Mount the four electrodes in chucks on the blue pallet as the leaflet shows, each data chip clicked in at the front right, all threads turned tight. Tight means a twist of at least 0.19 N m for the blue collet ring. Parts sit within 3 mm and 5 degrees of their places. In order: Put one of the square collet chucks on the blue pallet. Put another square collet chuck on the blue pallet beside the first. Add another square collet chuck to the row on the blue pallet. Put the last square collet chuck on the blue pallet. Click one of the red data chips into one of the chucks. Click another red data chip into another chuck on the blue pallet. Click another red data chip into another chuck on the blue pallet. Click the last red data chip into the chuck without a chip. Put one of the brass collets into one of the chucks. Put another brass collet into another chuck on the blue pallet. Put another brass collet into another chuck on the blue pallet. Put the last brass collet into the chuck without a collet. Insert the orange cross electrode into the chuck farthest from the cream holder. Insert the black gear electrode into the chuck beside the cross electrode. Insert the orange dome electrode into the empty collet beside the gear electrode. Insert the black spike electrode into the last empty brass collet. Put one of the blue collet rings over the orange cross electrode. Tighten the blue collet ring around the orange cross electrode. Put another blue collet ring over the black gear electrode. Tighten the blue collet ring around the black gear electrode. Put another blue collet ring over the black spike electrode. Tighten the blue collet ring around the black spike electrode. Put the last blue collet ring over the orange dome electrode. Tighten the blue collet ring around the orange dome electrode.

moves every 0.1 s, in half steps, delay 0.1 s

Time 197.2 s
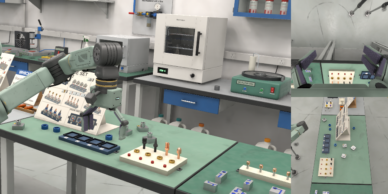C513 R475594522500600500415500553120e425557593

hold
B500499501
B501496504
B503492508
B504487513
B505483517
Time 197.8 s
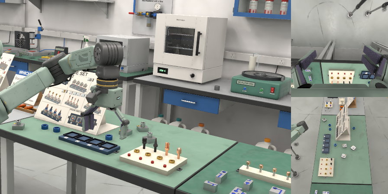C513 R476594523500600500414500552120e425557593

B506480520
B508476523
B509473528
B510470531
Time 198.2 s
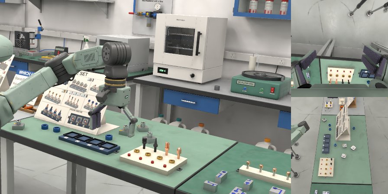C513 R483594530500600500411500546120e428557597

B510467533
B511464536
B513462539
B514460540
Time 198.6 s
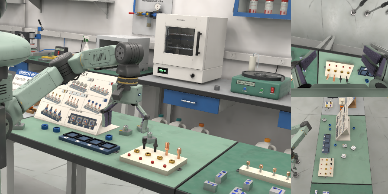C513 R492594540500600500407500538120e430557601

B514459542
B514458543
B514456544
B515455545
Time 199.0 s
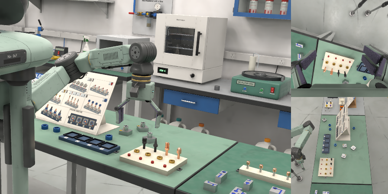C513 R502594554500600500403500526120e433557608

B515455546
B515456545
B515457544
B515457543
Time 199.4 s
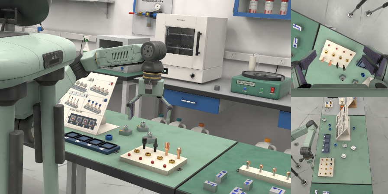C513 R512594574500600500401500511120e436557617

B514459542
B513461540
B512462538
B511465535
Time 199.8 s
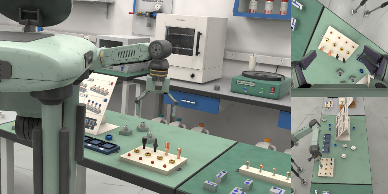C513 R517594591500600500400500498120e437557624

B510468532
B509471530
B508474527
B507478522
